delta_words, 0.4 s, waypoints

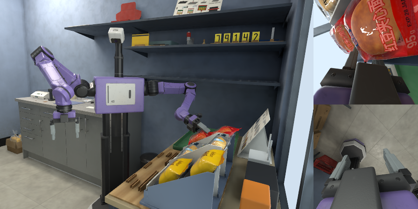R -433 329 901, 0 100 0, -93 0 -37, 94. L 294 341 1046, 62 36 -69, 13 82 55, 41. Base. Camera 1359, 1 17 98, 100 -3 0

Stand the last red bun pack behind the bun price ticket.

R away 1 tipaway 0 L left 26 up 57 away 37 tipaway 4 ccw 1 tipleft 5 close 1 B500500500
